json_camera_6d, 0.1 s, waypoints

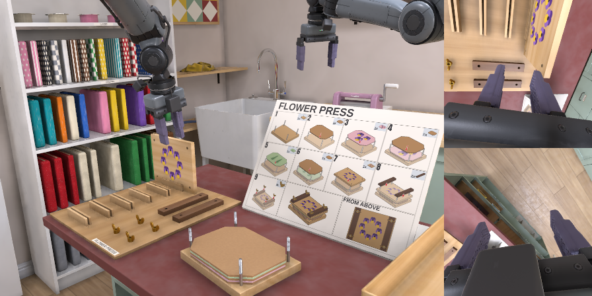R 294 -262 1267, 3 91 41, 97 -13 21, 94. L -132 -31 1062, 13 90 42, 73 -37 57, 40. Base. Camera 1286, -4 -97 -26
{"right": {"position": [0.294, -0.262, 1.267], "rotation": [-0.248, -0.394, 0.885, 0.968, -0.131, 0.213], "gripper": 0.094}, "left": {"position": [-0.132, -0.031, 1.062], "rotation": [-0.670, -0.238, 0.703, 0.732, -0.371, 0.572], "gripper": 0.040}, "base": [0.000, 0.000, 0.000]}

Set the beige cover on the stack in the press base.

{"right": {"position": [0.294, -0.261, 1.267], "rotation": [-0.248, -0.391, 0.886, 0.968, -0.132, 0.213], "gripper": 0.094}, "left": {"position": [-0.132, -0.054, 1.108], "rotation": [-0.686, -0.289, 0.668, 0.727, -0.282, 0.625], "gripper": 0.040}, "base": [0.000, 0.000, 0.000]}
